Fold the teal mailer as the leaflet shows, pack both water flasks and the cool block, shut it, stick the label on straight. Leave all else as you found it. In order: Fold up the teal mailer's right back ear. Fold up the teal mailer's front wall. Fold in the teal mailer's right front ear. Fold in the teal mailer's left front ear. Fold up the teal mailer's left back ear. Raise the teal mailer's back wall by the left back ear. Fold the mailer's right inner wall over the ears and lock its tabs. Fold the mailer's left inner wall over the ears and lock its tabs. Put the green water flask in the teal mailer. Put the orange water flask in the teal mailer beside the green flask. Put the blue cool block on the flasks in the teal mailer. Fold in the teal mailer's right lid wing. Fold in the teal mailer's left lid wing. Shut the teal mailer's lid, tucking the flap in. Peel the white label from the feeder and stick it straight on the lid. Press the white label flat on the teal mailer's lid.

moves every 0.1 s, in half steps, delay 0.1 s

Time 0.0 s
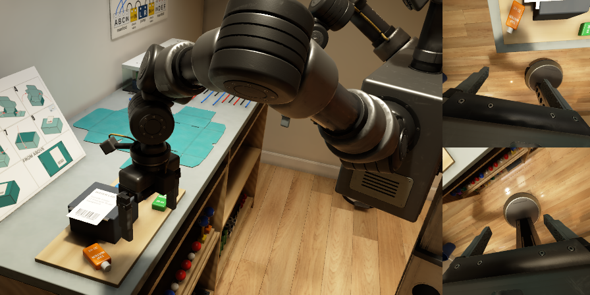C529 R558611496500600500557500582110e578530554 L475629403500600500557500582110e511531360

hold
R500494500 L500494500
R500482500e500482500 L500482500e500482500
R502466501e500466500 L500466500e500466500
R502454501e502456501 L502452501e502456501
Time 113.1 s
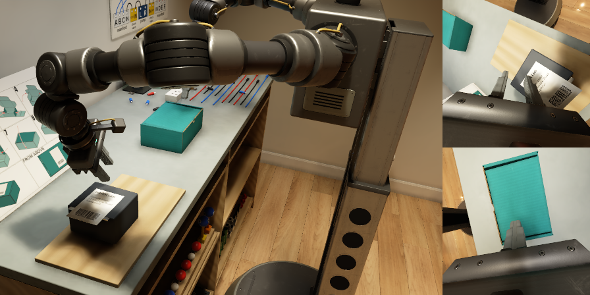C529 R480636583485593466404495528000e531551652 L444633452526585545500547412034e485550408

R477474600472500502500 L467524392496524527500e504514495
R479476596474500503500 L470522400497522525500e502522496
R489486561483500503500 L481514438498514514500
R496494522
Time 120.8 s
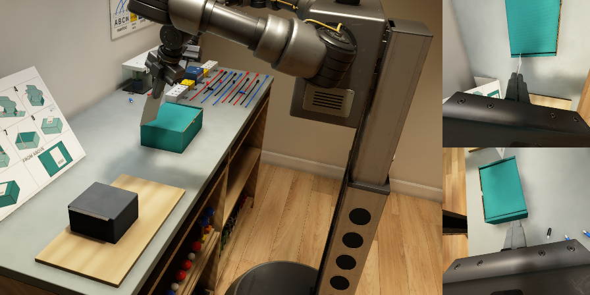C529 R473629609483581444404500528000e545554665 L460620543470593519578536448000e470536474

L520498602507464514500e553472645
L518500593506470512500e554482623
L517502581505480509500e546500599
L517508572503490504500e536514577
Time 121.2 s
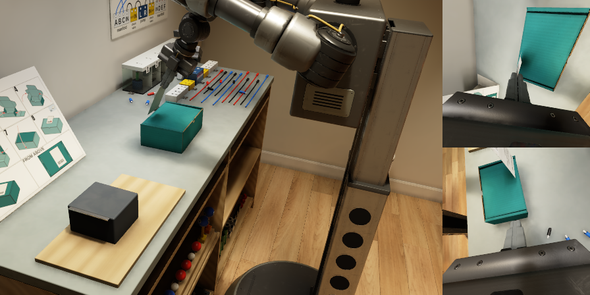C529 R474629610483581444404500528000e545554665 L464620562458590514584544468000e479530503

L516512561
L511510536
hold
hold
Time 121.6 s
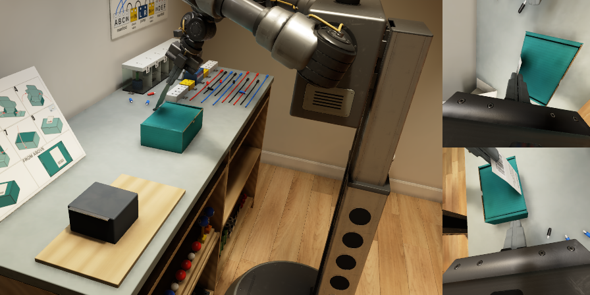C529 R474630610483581444404500528000e545554665 L467622577455589513585546475000e486534516

hold
hold
hold
hold
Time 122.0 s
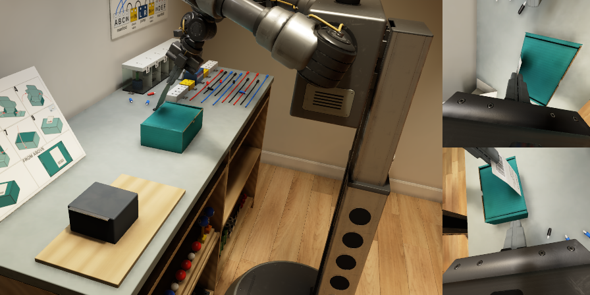C529 R474629609483581444404500528000e545554665 L468622577455588513585547475000e486534516

hold
L505512498
L511524496502500501500
L526530492
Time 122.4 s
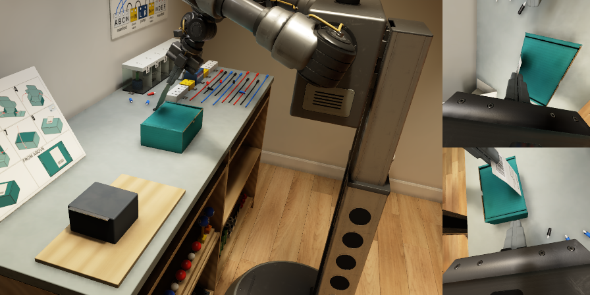C529 R474629610483581444404500528000e545554665 L468623577455588513585547475000e486534516

R498502495 L536530489
R490514471 L542534487
R483526443498500499500 L538540489
R477532427 L529546490
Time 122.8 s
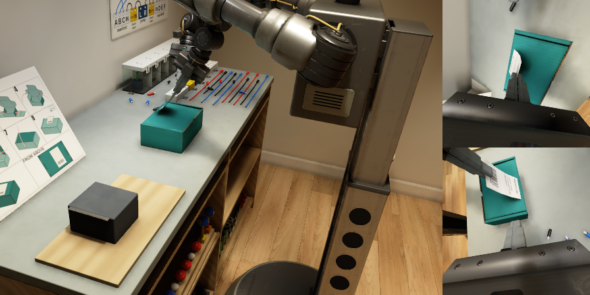C529 R473630607483581444404500528000e543555664 L475629575455588514584547475000e485538518

R473532425497500501500e458520467 L521548492
R474534428e460524463 L513546495
R475532431497500501500e461528461 L510540498e505524513
R478532430497500501500 L505524498
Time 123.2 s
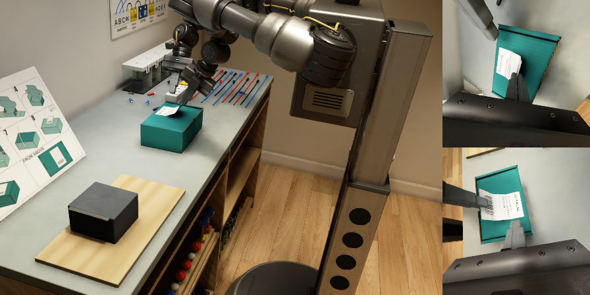C529 R467638592484580442404500528000e535561656 L479639574455588514585547475000e486545521

R478530434
R486530456
R494526484
R500528500
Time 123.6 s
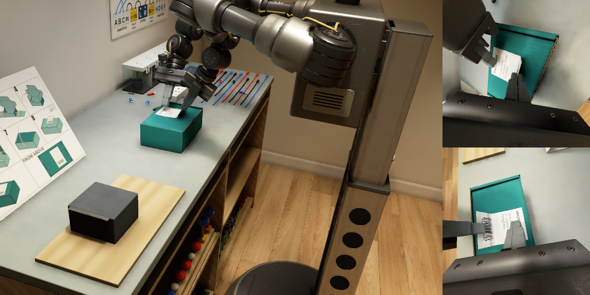C529 R463644579484579441404500528000e527567648 L480642574455588514585547475000e486547522

R502526501
R502522501
hold
hold
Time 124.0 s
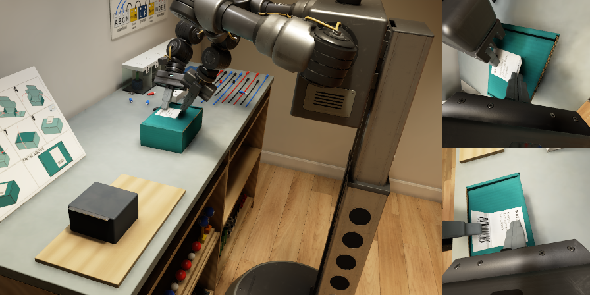C529 R463647579482579441404499528000e527569648 L480642573454588513584548475000e486547522

hold
hold
L497502501
hold
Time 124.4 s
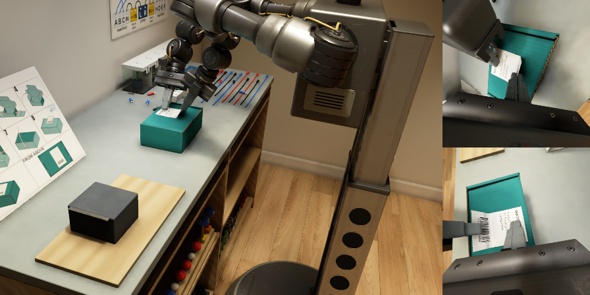C529 R463647579482578441404499528000e528569648 L480642573454588514584548475000e486547522

hold
hold
L497502501500500500520
hold
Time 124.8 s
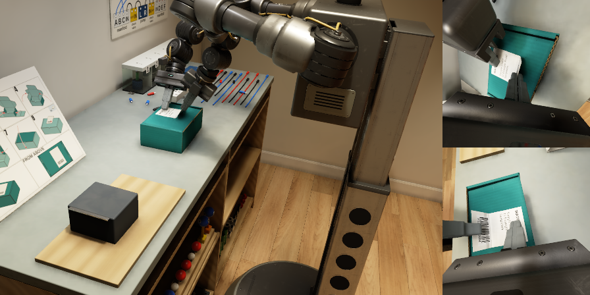C529 R463647579482578441404499528000e528569648 L480642573454588514584548475000e486547522

hold
hold
hold
hold
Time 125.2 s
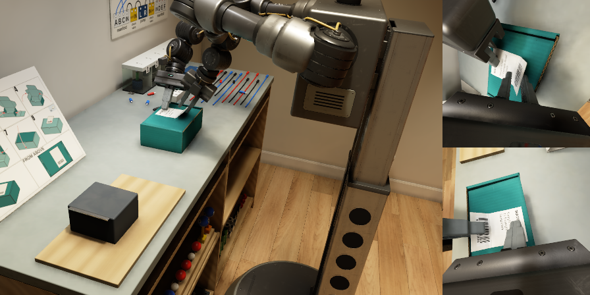C529 R463647579482578440404499528000e528569648 L480643573454588514584548475020e486547522

L503492499
L512472497
L517452484499500497530
L513440455e501424474
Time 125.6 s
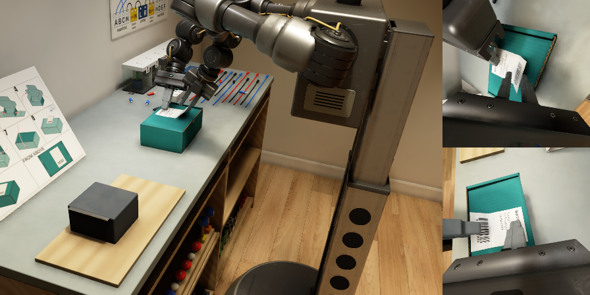C529 R463647579482578440404499528000e527569648 L482640573454588514584548475020e487545522

R504516500 L498442424500504500500e491416449
R507502499 L477456409500514500500e466436413
R520488494 L461470404498522499500
R547482485501500498500 L451476403498524499500
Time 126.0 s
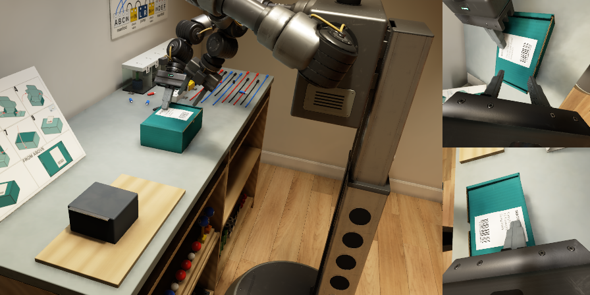C529 R464647579483579441404500528000e528569648 L482628560455588516583548471050e483531511

R560488482 L453478403500526500500
R541504488 L457478404500526500500e455508339
R514520498 L454478405500526500500e469512332
R500528500 L448482404498524499500
